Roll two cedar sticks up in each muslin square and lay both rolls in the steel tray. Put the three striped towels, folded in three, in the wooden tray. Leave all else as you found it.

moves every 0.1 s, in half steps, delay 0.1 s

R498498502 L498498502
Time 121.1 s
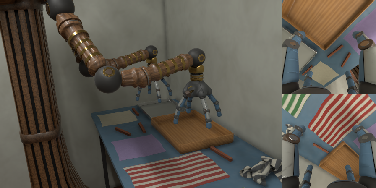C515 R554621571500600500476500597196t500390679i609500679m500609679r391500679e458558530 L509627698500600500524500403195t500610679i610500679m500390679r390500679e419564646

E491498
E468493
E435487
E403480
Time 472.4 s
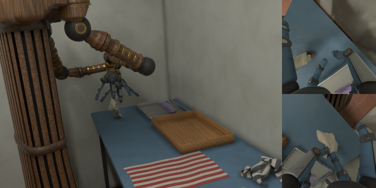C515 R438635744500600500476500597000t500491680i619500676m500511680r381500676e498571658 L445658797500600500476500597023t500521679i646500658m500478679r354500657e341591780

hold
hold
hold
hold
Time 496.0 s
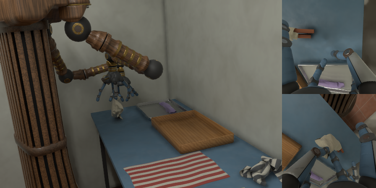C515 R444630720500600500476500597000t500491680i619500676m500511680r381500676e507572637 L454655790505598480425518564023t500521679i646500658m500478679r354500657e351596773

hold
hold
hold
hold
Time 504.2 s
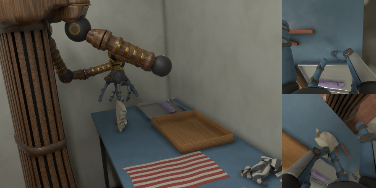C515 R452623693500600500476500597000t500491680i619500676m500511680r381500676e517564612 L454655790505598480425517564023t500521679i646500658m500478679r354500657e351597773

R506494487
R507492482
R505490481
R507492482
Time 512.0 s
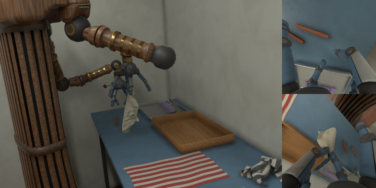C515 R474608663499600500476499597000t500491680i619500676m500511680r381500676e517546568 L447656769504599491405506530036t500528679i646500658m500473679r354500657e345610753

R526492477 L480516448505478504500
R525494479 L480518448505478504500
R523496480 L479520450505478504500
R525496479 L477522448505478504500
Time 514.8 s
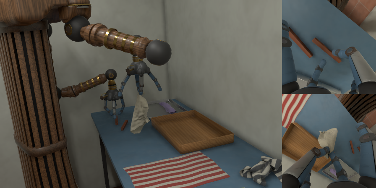C515 R488606653499600500476500597000t500491680i619500676m500511680r381500676e511539551 L438666745500600500400500493036t500528679i646500658m500473679r354500657e337618730

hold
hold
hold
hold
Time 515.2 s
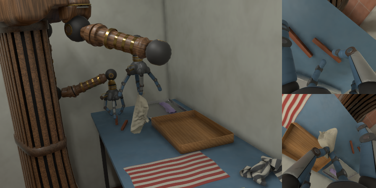C515 R488606653499600500476500597000t500491680i619500676m500511680r381500676e511539551 L438666745500600500400500493036t500528679i646500658m500473679r354500657e337618730

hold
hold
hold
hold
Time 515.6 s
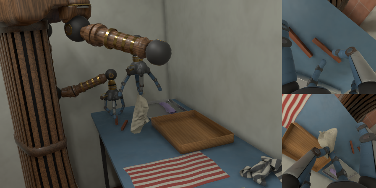C515 R488606653499600500476500597000t500491680i619500676m500511680r381500676e511539551 L438666745500600500400500493036t500528679i646500658m500473679r354500657e337618730

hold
L497510500
L498522499500498500500
L500524500
L499522502500498500500
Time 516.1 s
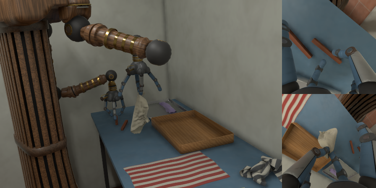C515 R488606653499600500476500597000t500491680i619500676m500511680r381500676e511539551 L439670745500600500400500492036t500528679i646500658m500473679r354500657e337618730

L499524502
L500524500
L500524500501498498500
L498522499
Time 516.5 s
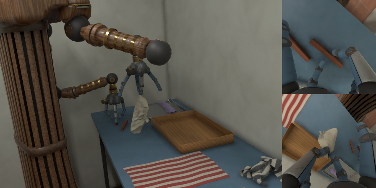C515 R488606653499600500476500597000t500491680i619500676m500511680r381500676e511539551 L439676745500600500400500491036t500528679i646500658m500473679r354500657e336618731

L497512500
hold
hold
hold
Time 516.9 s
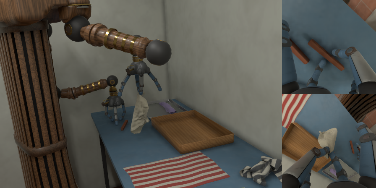C515 R488606653499600500476500597000t500491680i619500676m500511680r381500676e511539551 L439677745500600501400500490036t500528679i646500658m500473679r354500657e336618731

Lt500495500m500505500
Lt500489500m500511500
Lt500488500m500512500
Lt500497499i499500501m500505498r501500501
Lt500494497i494500505m500510495r504500503
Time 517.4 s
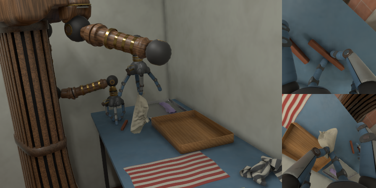C515 R488606653499600500476500597000t500491680i619500676m500511680r381500676e511539551 L439677745500600501400500490016t500517679i646500658m500482680r354500657e336618731

Lt500492495i492500506m500512493r508500507
Li492500506m500511495r508500506
Li492500506r508500506
Li492500505m500510495r508500506
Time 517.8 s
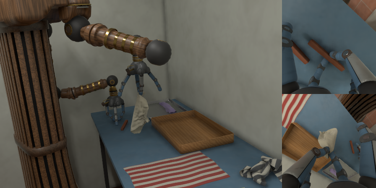C515 R488606653499600500476500597000t500491680i619500676m500511680r381500676e511539551 L439677745500600501400500490013t500517678i637500664m500484678r362500665e336618731

Li492500505r508500505
Li492500505r508500505
Li492500505r508500505
Li492500504r508500505
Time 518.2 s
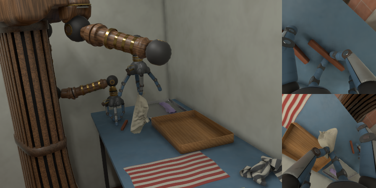C515 R488606653499600500476500597000t500491680i619500676m500511680r381500676e511539551 L439677745500600501400500490013t500517678i627500671m500484678r372500671e336618731

L497496500i492500504r507500504
L498486499i494500503
L500474497
L504460495i496500502r502500501e519506482
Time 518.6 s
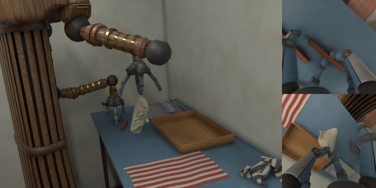C515 R488606653499600500476500597000t500491680i619500676m500511680r381500676e511539551 L439675744500600500400500490013t500517678i618500675m500484678r380500675e336618731

L509454489500502500500
L519462477500506500500
L529476467500510500500
R497498500 L533490462500510500500
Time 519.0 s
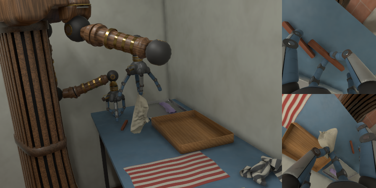C515 R488606653499600500476500597000t500491680i619500676m500511680r381500676e511539551 L443667741500600500400500493013t500517678i616500677m500484678r381500676e343620725

L531496461500510500500e542508444
L524498470e537508435
L515500478501504498500e528506440
L509502482501504498500e517502473
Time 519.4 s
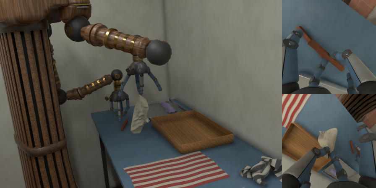C515 R488606653499600500476500597000t500491680i619500676m500511680r381500676e511539552 L450666734500600500400500500013t500517678i616500677m500484678r381500676e351621712

L511500483500504500500e510498510
L519498477501506498500e512494546
L528498466501508498500e516488569
L533498462500510500500e526486567
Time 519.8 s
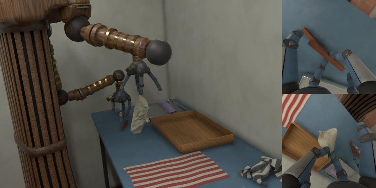C515 R488606653499600500476500597000t500491680i619500676m500511680r381500676e511539552 L454666728500600500400500504013t500517678i616500677m500484678r381500676e354620720

L534498461498510499500e534486553
L534504461498510499500
L532514464498510499500
L525526469500508497500
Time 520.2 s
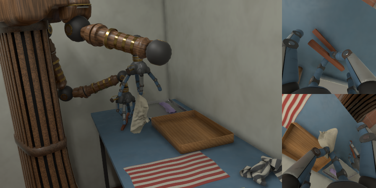C515 R488606653499600500476500597000t500491680i619500676m500511680r381500676e511539552 L462667719499600501401499512013t500517678i616500677m500484678r381500676e362617729

L518538478500506497500
L510540488
L501532496
L497520500
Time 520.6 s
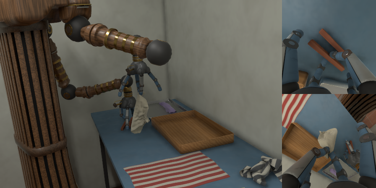C515 R488606653499600500476500597000t500491680i619500676m500511680r381500676e511539552 L466675715499600501401499515013t500517678i616500677m500484678r381500676e363617729

L497506500498502499500
hold
hold
Lm500509496r501500500
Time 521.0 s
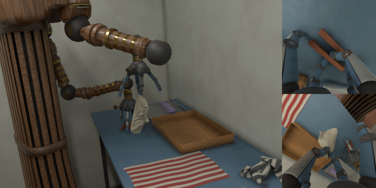C515 R488606653499600500476500597000t500491680i619500676m500511680r381500676e511539552 L466677715500600500401500516013t500517678i616500677m500484678r381500676e363617729

Lt500497498m500504498
Lt500501500m500500499r499500500
Lm500499500r499500500
Lt500502500m500499500
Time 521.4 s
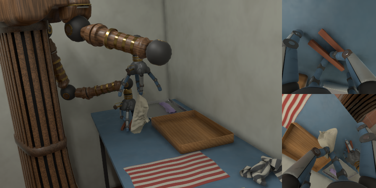C515 R488606653499600500476500597000t500491680i619500676m500511680r381500676e511539552 L466677715500600500401500516016t500518678i616500677m500482678r381500676e363617729

Lt500502500m500498500
Lt500503500i502500499m500497500r499500499
Lt500502500i506500498m500497500r495500497
Li515500492m500497500r485500491
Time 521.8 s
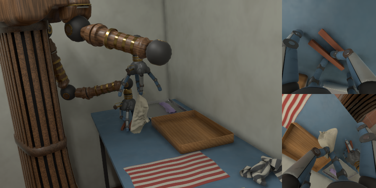C515 R488606653499600500476500597000t500491680i619500676m500511680r381500676e511539552 L466677715500600500401500516021t500521678i617500676m500480678r381500676e363617729

Lt500501500i517500490r483500490
Lt500501501i516500489r484500489
Lt500501501i513500491r488500491
Li510500493r492500493
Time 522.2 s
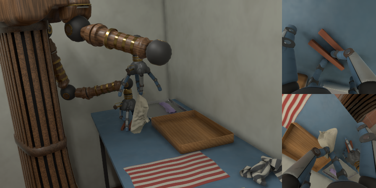C515 R488606653499600500476500597000t500491680i619500676m500511680r381500676e511539552 L466677715500600500401500516024t500522679i636500665m500478678r362500664e363617729

Li507500495r495500495
L496488502i504500497
L496468502
R497498503 L495446509
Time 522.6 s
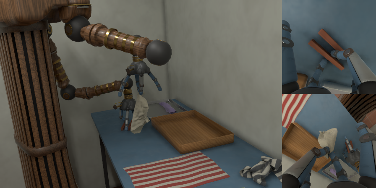C515 R488606653499600500476500597000t500491680i619500676m500511680r381500676e511539552 L466675715500600500401500516025t500522679i645500658m500478678r355500658e363617729

R498496506 L493428518500502500500m500499501r499500500e512490530
R497492523 L488430537500510500500i500500499e507488539
R498486550 L481446559499520502500e495488542
R500484567 L476460575499526502500i502500498e488488544
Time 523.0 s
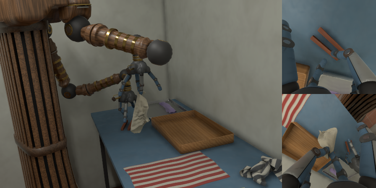C515 R488605657499600500476500597000t500491680i619500676m500511680r381500676e515539559 L464661721501600500402501522026t500522679i644500660m500477679r354500657e363615736

R501484570 L473468581500528500500e484486549
R499482566 L473470581500528500500
R498482563 L473468578499526502500
R500484564 L475472580500528503500
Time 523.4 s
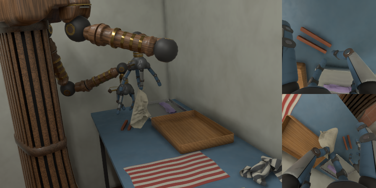C515 R489602672499600500476500597000t500491680i619500676m500511680r381500676e522539576 L459654739501600500409501542026t500522679i644500659m500477679r354500658e358612746

R501486570 L475478582502530501500
R501488578 L475484585500530500500e476464575
R501488585 L477488586500530500500e473452588
R500488587i499500500m500487493 L476492588500530500500e474456574
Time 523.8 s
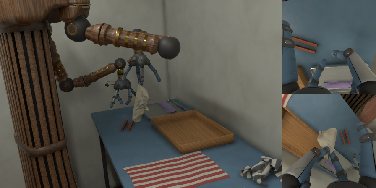C515 R490599691499600500476500597000t500491680i619500676m500511680r381500676e526538594 L454649760500600500424500565026t500522679i644500659m500477679r354500658e352605761

R501488585r501500500 L475494585500530500500
R502490584t500511494i498500501m500485492 L474492584500530500500
R502490584t500512493m500483491r502500500e502488584 L475492582500530500500
R501492582t500513492i498500501m500481489e499488581 L479494578498526499500
